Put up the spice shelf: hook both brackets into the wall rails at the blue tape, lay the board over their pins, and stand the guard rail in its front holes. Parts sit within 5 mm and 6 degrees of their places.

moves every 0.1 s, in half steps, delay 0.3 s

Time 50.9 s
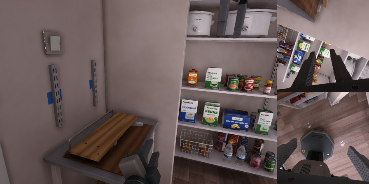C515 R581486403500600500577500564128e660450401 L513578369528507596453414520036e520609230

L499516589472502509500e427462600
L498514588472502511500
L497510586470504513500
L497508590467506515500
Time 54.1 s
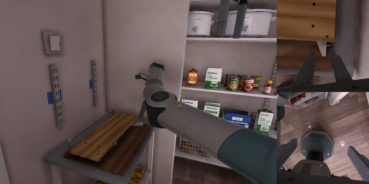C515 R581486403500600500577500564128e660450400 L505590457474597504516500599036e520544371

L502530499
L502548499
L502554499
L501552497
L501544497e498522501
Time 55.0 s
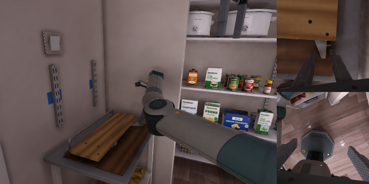C515 R581486403500600500577500564128e660450400 L505601457474597504516500599036e519551371

hold
L501498497500500500464
hold
hold
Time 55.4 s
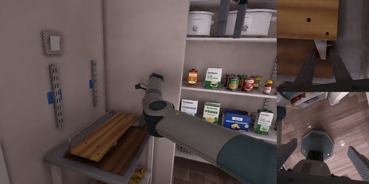C515 R581486403500600500577500564128e660450400 L505603457474597504516500599036e519552370

hold
L501498497500502500500
L500498493500510500500
L501498487500522500500
L501498480500534500500
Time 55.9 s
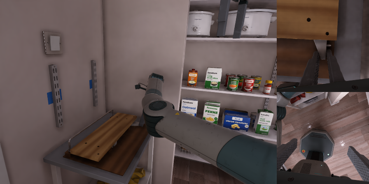C515 R581486403500600500577500564128e660450400 L505603457474597504516500599019e518552370

L501498476500542500500
L501496473500546500500
L501496473500548500500
L502496474500548500500
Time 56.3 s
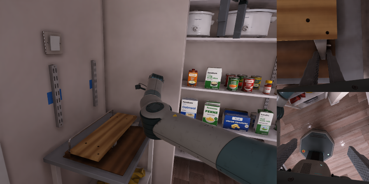C515 R581486403500600500577500564128e660450400 L505603455475597508529500596019e513553366

L502498474499546498500
L501498473499546498500
L501496473500546500500e469502463
L501496473500548500500e468500459
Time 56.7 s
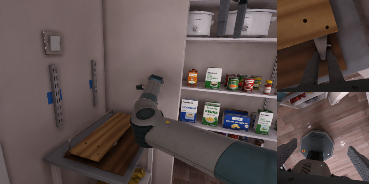C515 R581486403500600500577500564128e660450400 L505603452478597514552500585019e508555360

L501496473500548500500
L503498472500548500500
L504498473500546500500
L504498473500546500500
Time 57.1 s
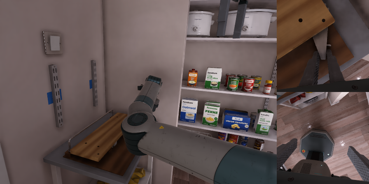C515 R581486403500600500577500564128e660450400 L505603447482597519573500568019e502556353

L504496473500546500500
L503496472500548500500
L503496472500548500500
L503498472500548500500
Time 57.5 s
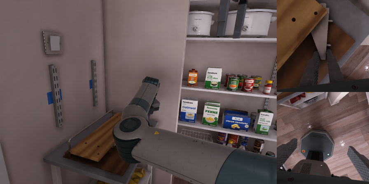C515 R581486403500600500577500564128e660450400 L506603443488597523589500545019e497557346

L503498472500546500500
L505498471500546500500
L505498471500546500500
L505498471500548500500
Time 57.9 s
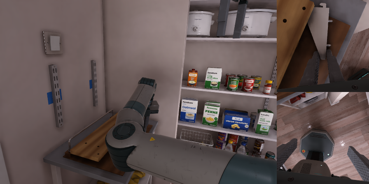C515 R581486403500600500577500564128e660450400 L506603438495597525598500518019e494558340

L504498473500546500500
L502496474500542500500e491496482
L503496479500534500500
L503496486500522500500
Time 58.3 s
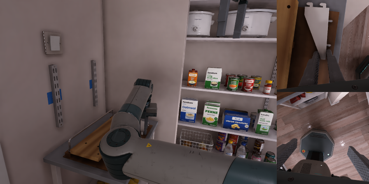C515 R581486403500600500577500564128e660450400 L506603433503597526599500490019e491559335

L502498492500510500518
hold
hold
hold
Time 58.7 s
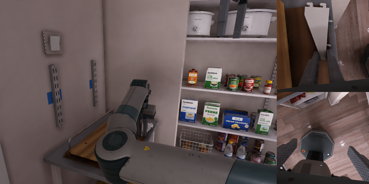C515 R581486403500600500577500564128e660450400 L507603430508597524595500469019e490558332

L503496501
L503480501
L503464501
L503462501
L504472502
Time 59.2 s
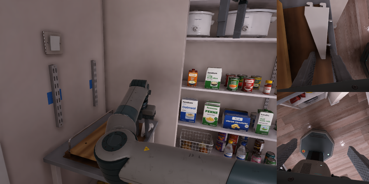C515 R581486403500600500577500564128e660450400 L507603429508597524595500468037e490558331

L507482514503504498500
L512486533509510496539
L521486558519518492500
L530484578524524489500
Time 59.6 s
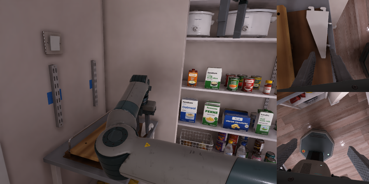C515 R581486403500600500577500564128e660450400 L507598430508597524595500468037e490556332

L537482593529526486500
L538480597529526486500
L535482582522518490500
L526484562
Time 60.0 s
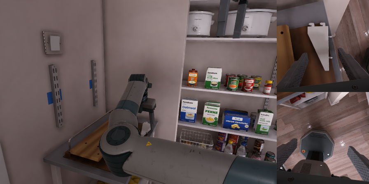C515 R581486403500600500577500564128e660450400 L510596440516593532591499458076e492557336

L516490535
L507494514503500501500
L502496503
hold
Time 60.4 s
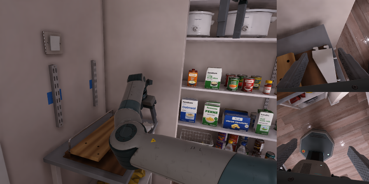C515 R581486403500600500577500564128e660450400 L515593453525588541586499448076e496559344

hold
hold
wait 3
L504496499
hold
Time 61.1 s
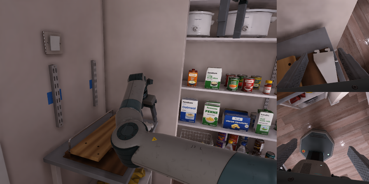C515 R581486403500600500577500564128e660450400 L515593454525588541586500449076e497559345

hold
L502498499
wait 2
L499516498
L499534498
L499550498e500528493
L501550497e499524496
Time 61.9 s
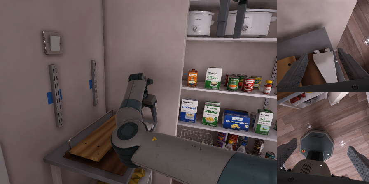C515 R581486403500600500577500564128e660450400 L516593455525588541586500449076e497559345

L501536497
L501520497
hold
L502502499500500500460
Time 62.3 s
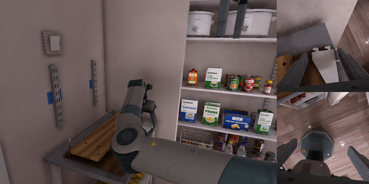C515 R581486403500600500577500564128e660450400 L515601454525588541586500448076e497563344

L502500499500500500460
L502498499500500500460
L502498499500500500490
L502498499500500500490
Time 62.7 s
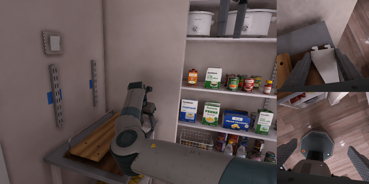C515 R581486403500600500577500564128e660450400 L515602454525588541586500448058e497564344

L502498499500500500490
R501500497498500501460 L502494499
R491510497496506505460e497508524 L502474499
R476522497490514511460e501514542 L500450500503500501500
R459540496480526520460e511520557 L495430503513500494500
R443556497470538527460e518530574 L487422506524498486500
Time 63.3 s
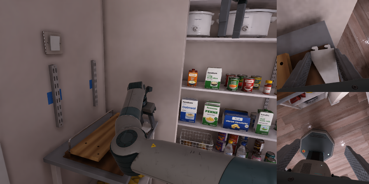C515 R580486403500600500577500564098e660450400 L515602454525588541586500448058e497564344

R427570495462548530485e519540588 L477424508541496471500
R416580493455554530500e518544589 L467424512552494459500
R412584493452556525500e512544581 L458428513555492449500
R411584496448558522500e507544572 L451428513553490442500
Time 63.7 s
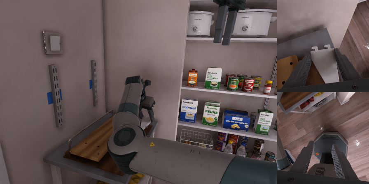C515 R571495402485598486587519546040e662454412 L513590455530580551586500449058e494563340

R415584498446558516500e499544568 L447430511546490436500
R417584502444558513500e492546565 L444432510540490430500
R420582502442556507500 L443434511533490426500
R421582504442556502500 L441436512524488424500
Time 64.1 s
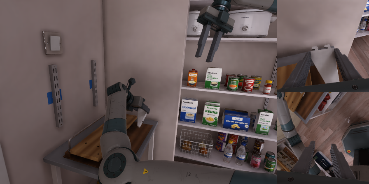C515 R558508402468590469592537512040e664459421 L507579457546553571587490452058e492572332

R425580506441556498500 L437438513516488422500
R428580507440556496500 L437440513509488422500
R431578507441554494500e463560553 L433442515502486422500
R432578509440552492500e458564549 L433446518494482422500
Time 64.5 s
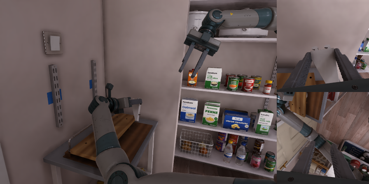C515 R542524402451574454587535465040e660469434 L495567459556512582577458453058e496584333

R433578511439552487500e454566547 L429450520488478424500
R434578512440552485500 L428454521483474427500
R437576513440550482500 L427458524481470431500
R439574513440550482500 L426462525479464435500
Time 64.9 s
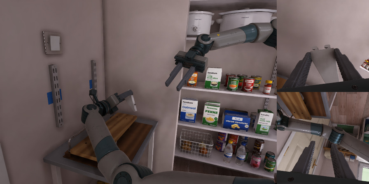C515 R531535403441561447574515434040e656476440 L484559462550491586558430458058e498585336

R442574514439548480500 L427468527478460440500e477480469
R444574517441548479500 L427472527477456446500
R447572518441548479500 L431478526479456457500
R448570520441550479500 L436484523480458465500
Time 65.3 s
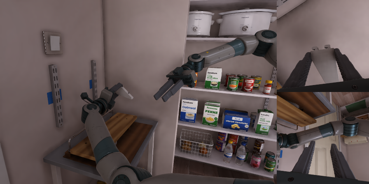C515 R520548405431549447551481416040e649488447 L471553466529485595530408476058e498586334

R451568520441550479500 L444488520484462475500
R453568524442550481500 L449488517487466480500
R456568524444550480500 L451492516488472486500
R459566525445552481500 L449492514492478491500
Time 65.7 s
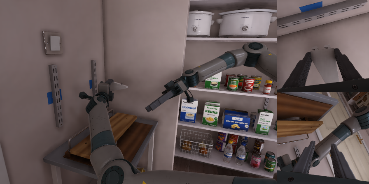C515 R510561409422541452522446419040e642501453 L459550471501493600508401493058e492577328

R462564525445554481500 L451492516
R463562527444556484500e483642528 L454496514
R464560529445556486500 L469500511499498498500
R468560531447558489500
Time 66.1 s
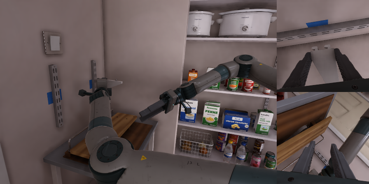C515 R501574413414536465489419443040e637521459 L449549474484499599501400499058e488561328

R472554530450560492500
R477548530452562496500
R482536527457558500500
R482526524466550503500
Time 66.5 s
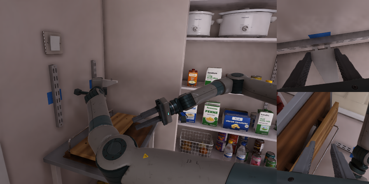C515 R495585418408536484468408479040e634548462 L444550476483500599500400500058e491563333

R477518515479534504500
R471512510489520502500
R476508504
R488502500
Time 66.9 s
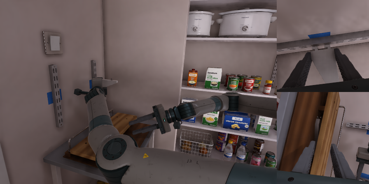C515 R492591422406535502465407508040e631566459 L444549476483500599500400500058e491563333

hold
hold
hold
hold
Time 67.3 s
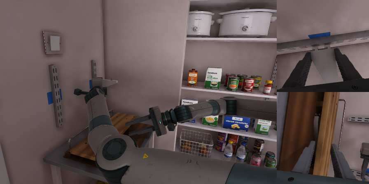C515 R488592423407535507466407513040e627571456 L444549476484500599500400500058e491563333

R503496498 L506494498
L508494497
R505494497
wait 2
R503498501
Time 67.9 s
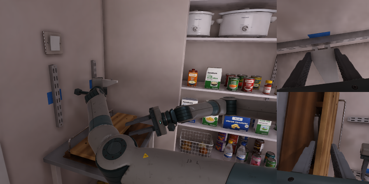C515 R488592423407535507466407512040e627571456 L444549476484500599500400500058e491563333

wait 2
L502496499
L497494499501498502500
L496494501
L497496502
L497496502
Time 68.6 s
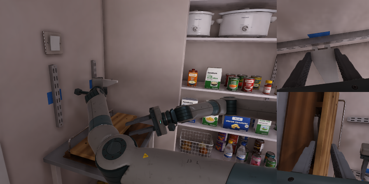C515 R488592422407535507466407512040e627571456 L444549476483500599500400500058e491563332

L497496502
L496496501
L496494501
L494496502
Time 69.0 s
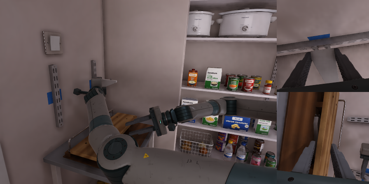C515 R488592422407535507466407512040e627571456 L443549476483500599501400500058e491563334

L497496502
L498500501
L502504499
L502506499
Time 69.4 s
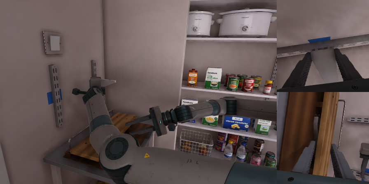C515 R488592422407535507466407512040e627571456 L441549477483500599501400500058e492564336

L502508499
L503508498
L503508498
hold
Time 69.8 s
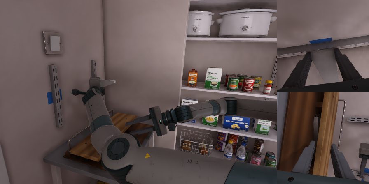C515 R488592422407535507466407512040e627571456 L441550477483499599500400500058e493565337

L505500497
L508498497
L509498496
hold
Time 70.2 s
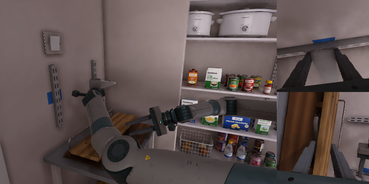C515 R488592423407535507466407512040e627571456 L441552477483499599501400499058e493566337

hold
hold
R488502500
R473508503
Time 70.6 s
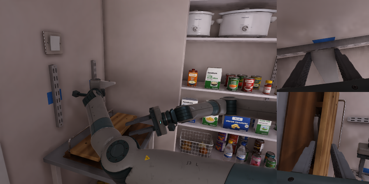C515 R488592423407535507466407512040e627571456 L441552477482499598501400499058e493566336

R457514504
R452516507
R454514504
R462512504
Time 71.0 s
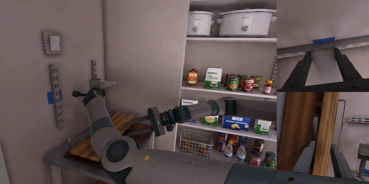C515 R485593423407535507466407512040e626571455 L441552477482499598501400499058e493566336

R475506502 L508496497500500500500
R487502502501500502460 L504496499500500500532
R496498501
hold
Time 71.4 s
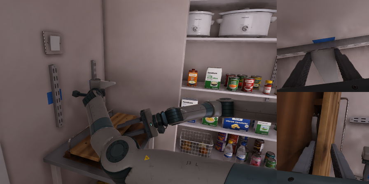C515 R477596424407535507466407512040e620572451 L441552477482499598501400499058e493566336

hold
hold
hold
hold
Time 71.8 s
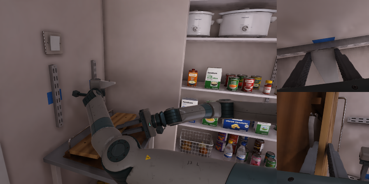C515 R476595424406532507469406511022e619573450 L441551477482499598501400499058e493566336

hold
hold
hold
R502508499 L504496495
R508490497 L508496476
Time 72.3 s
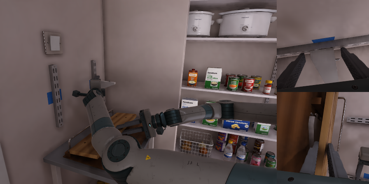C515 R476595424405531507470405510022e619574450 L441551477482499598501400499090e493566337

R512468497 L511496455
R519446492 L513498439496500498500e461476423
R527434490e502428518 L516500441491502494500
R539430486e512432521 L519508456477502484500
R553430486e525438527 L517520472464502474486
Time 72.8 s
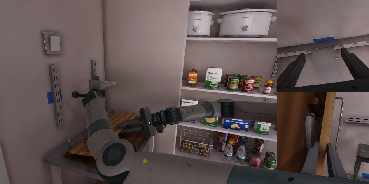C515 R476591424405531507470405511019e619573450 L441552473482499598500400499090e491566332

R576430484499498498500e544454534 L518528476449498466500
R598440478500496500500e562468540 L520540472440492463500
R615450475498490501500e580474545 L521546460435482464500
R622454470499484503500e594474548 L526550449434476465500
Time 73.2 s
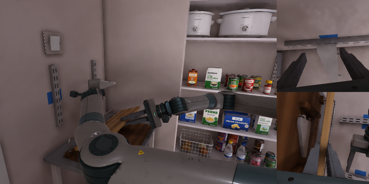C515 R483581422407535507466407512016e621563454 L444554466484514598490401513076e485554321

R623458469499480503500 L530552437433470467500
R618462468501482502500 L535554429434466469500
R599468473501486502500 L537552421435462473500
R574476478501490502500 L539550414437460477500
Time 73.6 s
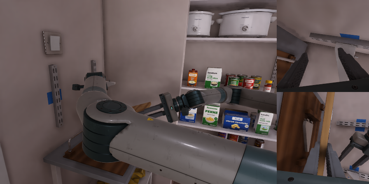C515 R501574418407536501464407511016e633556461 L447562460482551584467417544076e486535322

R543482486 L541550409436458480500
R522488493501496502500 L544550404436456480500
L547550400436454482500e544470567
L550548398437452484500e544480571
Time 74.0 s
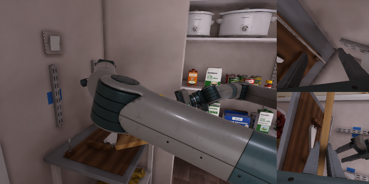C515 R517570413407537494463408508016e647552467 L453572446478581555444444560076e490523326

R502494499501500504500 L552544397438452486500e544492574
L553542398439454487500e542506578
L548540409442456488500
L542536422447460492500
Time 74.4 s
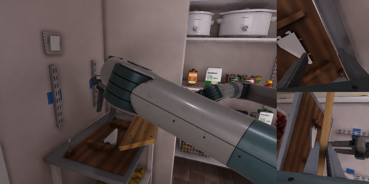C515 R518569413408538493462408507016e649550468 L460580430477596516423473557076e496517335

L532528443457468492500
L524520463471478495500
L514510481483488497500
R503494498501500504500 L508504490
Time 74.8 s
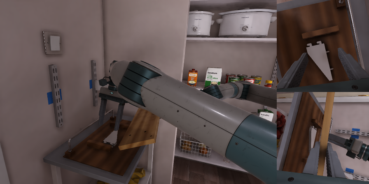C515 R518569413407537493463407507016e649551468 L467587415484596479409494540076e502518346

hold
hold
R502496499499500503500
hold
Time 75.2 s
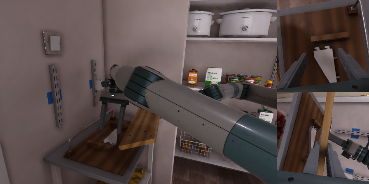C515 R518569413407536493463407507016e649551468 L469589411488594468406500534076e506522352

hold
R502494499
L501500497
hold
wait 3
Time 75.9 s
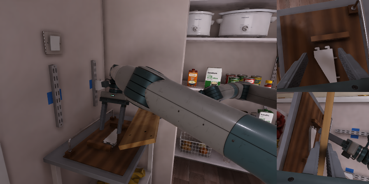C515 R518569413407536493463407507016e649551468 L469589411488594468406500534076e506522352

L502514496
L502530496500502500500
L502548496
L503554498
L503550498
